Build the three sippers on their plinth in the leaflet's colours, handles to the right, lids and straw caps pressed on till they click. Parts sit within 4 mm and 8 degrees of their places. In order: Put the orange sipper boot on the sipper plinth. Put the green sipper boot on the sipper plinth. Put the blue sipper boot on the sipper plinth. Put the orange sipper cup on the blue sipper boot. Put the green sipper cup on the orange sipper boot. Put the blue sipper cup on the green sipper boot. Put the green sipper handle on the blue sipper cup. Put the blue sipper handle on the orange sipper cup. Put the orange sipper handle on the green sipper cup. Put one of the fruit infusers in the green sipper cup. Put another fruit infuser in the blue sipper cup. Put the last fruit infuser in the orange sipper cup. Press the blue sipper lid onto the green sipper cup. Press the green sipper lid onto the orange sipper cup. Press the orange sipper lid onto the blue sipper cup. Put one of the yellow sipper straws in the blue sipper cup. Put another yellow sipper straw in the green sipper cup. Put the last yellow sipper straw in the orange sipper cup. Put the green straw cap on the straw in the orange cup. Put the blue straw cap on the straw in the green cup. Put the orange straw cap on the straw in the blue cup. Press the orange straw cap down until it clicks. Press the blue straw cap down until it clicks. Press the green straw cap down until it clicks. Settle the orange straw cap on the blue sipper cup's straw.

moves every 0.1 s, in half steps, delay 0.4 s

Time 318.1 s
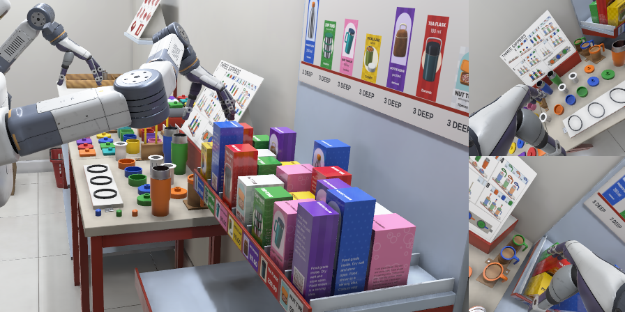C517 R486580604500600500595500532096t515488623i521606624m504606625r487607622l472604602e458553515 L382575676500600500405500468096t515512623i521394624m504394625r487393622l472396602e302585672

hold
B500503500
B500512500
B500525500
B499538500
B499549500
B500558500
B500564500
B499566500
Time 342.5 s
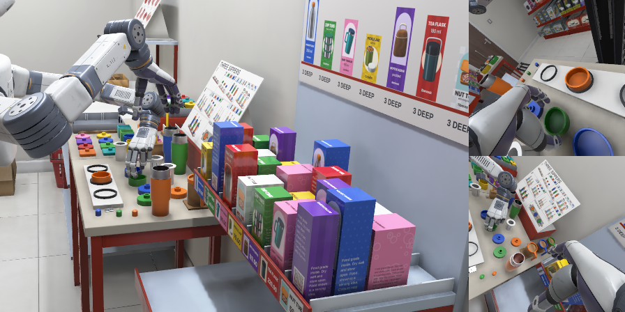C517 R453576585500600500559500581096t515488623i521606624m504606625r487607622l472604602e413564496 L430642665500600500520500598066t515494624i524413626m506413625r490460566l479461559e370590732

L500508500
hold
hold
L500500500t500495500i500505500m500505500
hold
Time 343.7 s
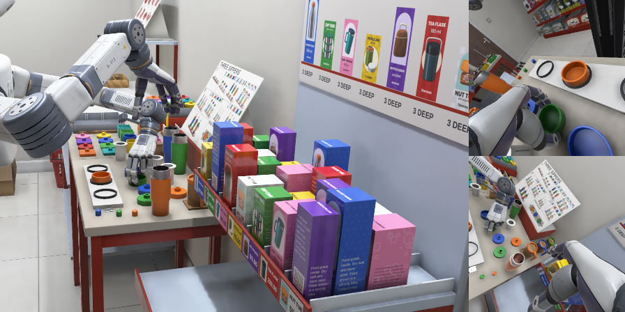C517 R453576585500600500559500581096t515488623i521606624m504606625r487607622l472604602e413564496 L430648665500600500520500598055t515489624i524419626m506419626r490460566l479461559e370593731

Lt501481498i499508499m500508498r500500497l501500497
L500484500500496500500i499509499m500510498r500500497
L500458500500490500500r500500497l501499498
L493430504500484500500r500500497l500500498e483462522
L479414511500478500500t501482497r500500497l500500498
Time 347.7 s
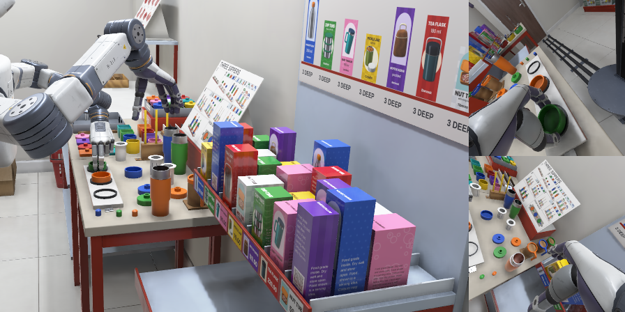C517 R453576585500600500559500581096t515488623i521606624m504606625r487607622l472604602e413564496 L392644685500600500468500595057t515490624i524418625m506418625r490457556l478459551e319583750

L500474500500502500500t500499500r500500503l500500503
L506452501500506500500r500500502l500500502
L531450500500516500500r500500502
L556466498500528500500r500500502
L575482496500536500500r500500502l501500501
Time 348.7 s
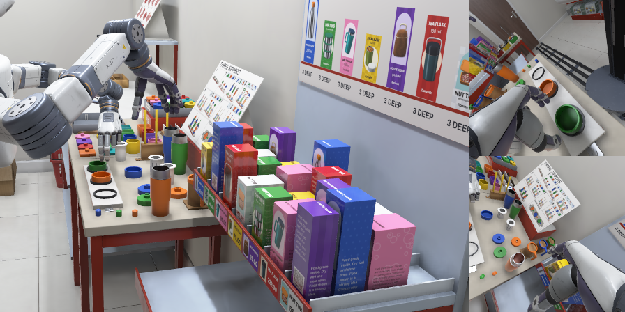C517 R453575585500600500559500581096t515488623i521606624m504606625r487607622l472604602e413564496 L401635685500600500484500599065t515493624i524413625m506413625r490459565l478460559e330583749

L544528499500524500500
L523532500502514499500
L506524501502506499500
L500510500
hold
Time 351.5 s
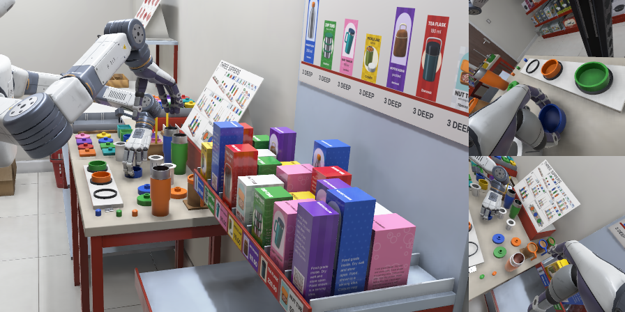C517 R453576585500600500559500581096t515488623i521606624m504606625r487607622l472604602e413564496 L423648685500600500520500598053t515487625i524419626m506419626r490459565l479460558e358592739

L488444439500468500500
L484456418500462500500r500499497l500500498
L480470407500462500500
L479478402498460501500r500499498l500499498
L479484402497460499500
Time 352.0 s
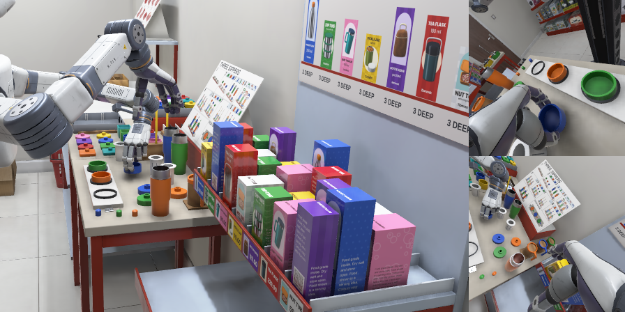C517 R453576585500600500559500581096t515488623i521606624m504606625r487607622l472604602e413564496 L422640680500600500509500600052t515487624i524419625m506420625r490459560l479459554e356587741

L481484401499460498500r499499498l500499499
L479484402500462500500e539482480
L480488399500460500500e550482474
L481494401498460501500e555488468
L482506410497462499500e557502460
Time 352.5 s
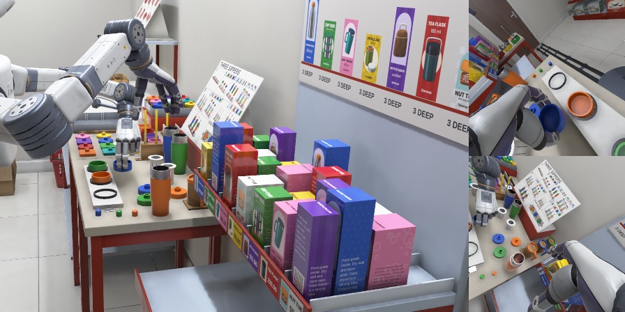C517 R453576585500600500559500581096t515488623i521606624m504606625r487607622l472604602e413564496 L418634660500600500480500598052t515487624i524419626m506420625r490458557l478458552e357585740

L484522425498466501500e552520458
L489534448500472500500
L495538473500480500500
L499530491
L499518498500496500500
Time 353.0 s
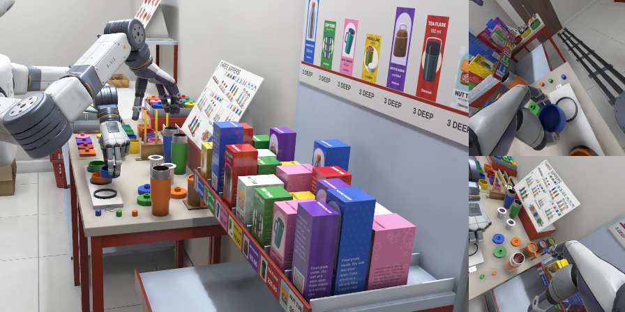C517 R453576584500600500559500581096t515488623i521606624m504606625r487607622l472604602e413564496 L413633635500600500447500585052t515487624i524419626m506420625r490458556l478458551e372584732

hold
hold
hold
L501506502499500498500
L501512502
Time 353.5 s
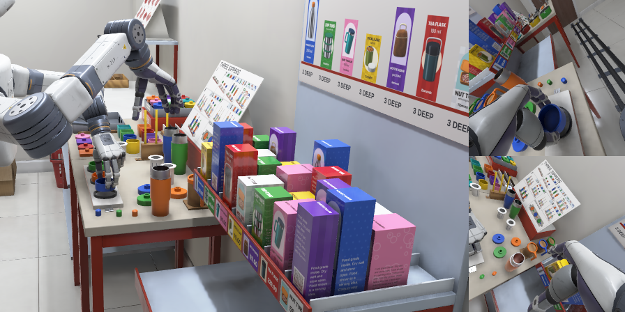C517 R453576585500600500559500581096t515488623i521606624m504606625r487607622l472604602e413564496 L412639630500600500438500578052t515487624i524419626m506420625r490458556l478458551e374589728

L500514500
L500512500
L500510500
L500510500
L500512500
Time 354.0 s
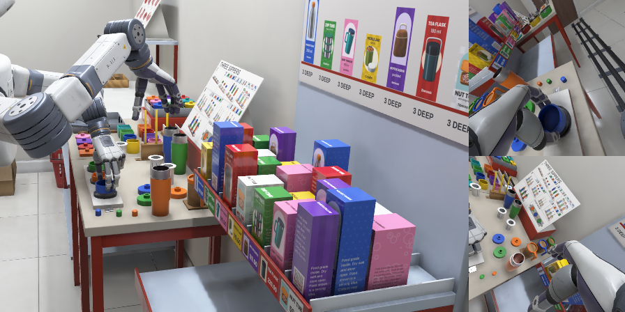C517 R453576585500600500559500581096t515488623i521606624m504606625r487607622l472604602e413564496 L412641630500600500438501578052t515487624i524419626m506420625r490458556l478458551e374590729

L500512500
L500508500
hold
hold
Lt500487499i500507500m500507499r500499500
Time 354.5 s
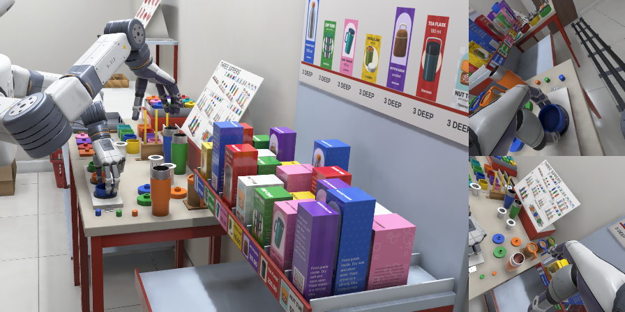C517 R453576585500600500559500581096t515488623i521606624m504606625r487607622l472604602e413564496 L412644630500600500438501578052t515487624i524419626m506420625r490458556l478458551e373591729

Lt500495500i500502500m500502500
Lt500501500i500499500m500499500r500501500
Lt500503500i500497500m500497500r500501500
Lt500505500i500495500m500495500
Lt500506500i499494500m500494500r500500503l500502503
Lt500504500i499497500m500496500r500501504l500501503
Lm500499500r500501507l500501504
L500496500t501500500
L500472500r500500504
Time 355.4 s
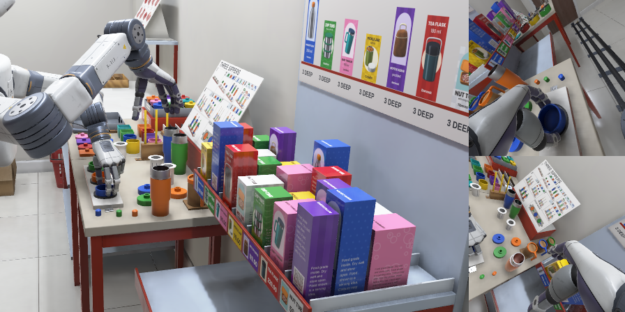C517 R453576585500600500559500581096t515488623i521606624m504606625r487607622l472604602e413564496 L412644630500600500438501578059t515490624i524416626m506417626r490458556l478458551e373592729

L502440499r500500502l500500502
L506410499500504500500r500500502
L513398494500508500500e519430493
L533398484501510502500l501500501
L551410473501508502500
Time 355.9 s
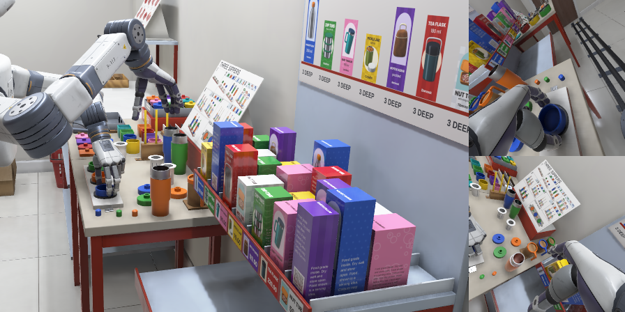C517 R453576585500600500559500581096t515488623i521606624m504606625r487607622l472604602e413564496 L412643630500600500438501578066t515494624i523413626m506413626r490460564l478460556e373591729

L573428462500508500500
L586448456500508500500l500501501
L595464452500508500500
L598472453500508500500
L599478450500508500500l501500501
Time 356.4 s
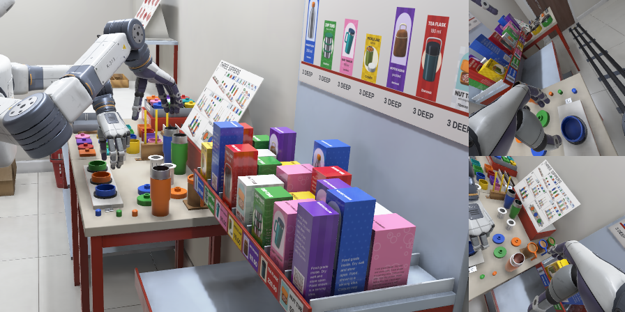C517 R453575585500600500559500581096t515488623i521606624m504606625r487607622l472604602e413564496 L417620627500600500442500581066t515494624i523413626m506413626r490460566l478460558e379577726

L597482451499508498500
L587490455499508498500e541496425
Re504506502 L576500462499506498500e531498436
L551516476
L526530489499502498500
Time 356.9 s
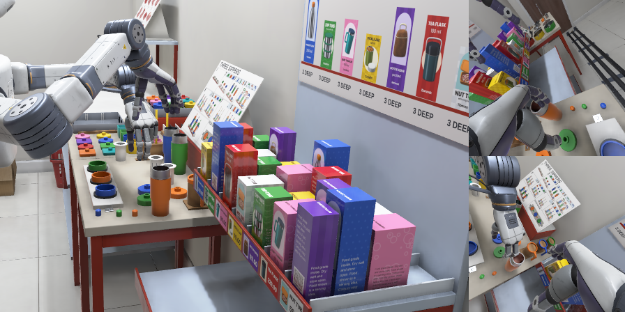C517 R453575585500600500559500581096t515488623i521606624m504606625r487607622l472604602e413564496 L440611616499600500448499585066t515494624i523413626m506413626r490460566l478461559e392573710

L510524496
L503512501
hold
hold
hold
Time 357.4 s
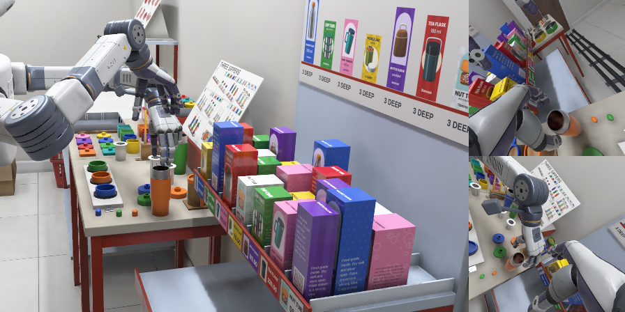C517 R453576584500600500559500581096t515488623i521606624m504606625r487607622l472604602e413565496 L455612608500600500452500588066t515494624i523413626m506413626r490460566l479461560e399574696

L500510500t500496500i500503500m500504500
L500520500
L499528498t500496500i500504500
L499528498t500495500i500501500m500502500
L500526500t500499500i500501500m500500499
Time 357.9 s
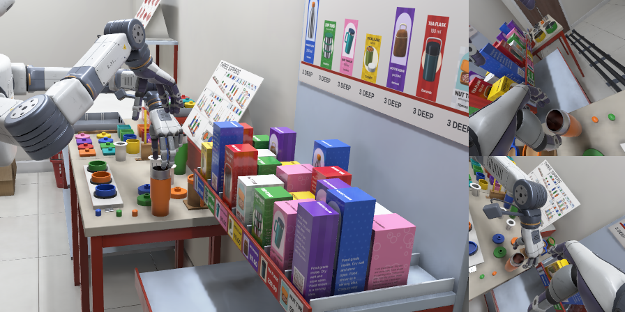C517 R453576585500600500559500581096t515488623i521606624m504606625r487607622l472604602e413565496 L456614608500600500452500588066t515494624i523413626m506413626r490460566l479461560e399575696

L500522500
L500514500m500499500
L500506500
hold
hold
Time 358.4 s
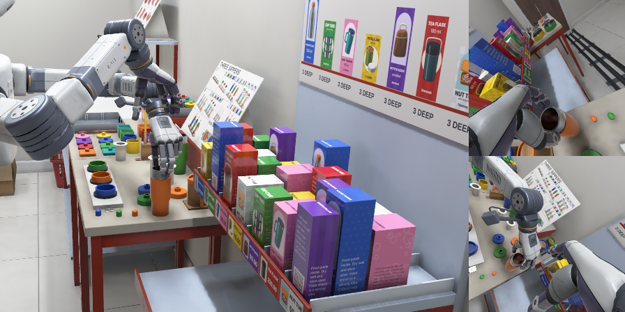C517 R453576585500600500559500581096t515488623i521606624m504606625r487607622l472604602e413565496 L455619608500600500452500588056t515488624i523417626m506418625r490460566l479461560e398578696

Lt500495500i500504500m500505500
hold
Li500504500m500505500
Lt500496500i500505500m500505500
Lt500496500i501505500m500505500
Lt499501500i500506500m501500500
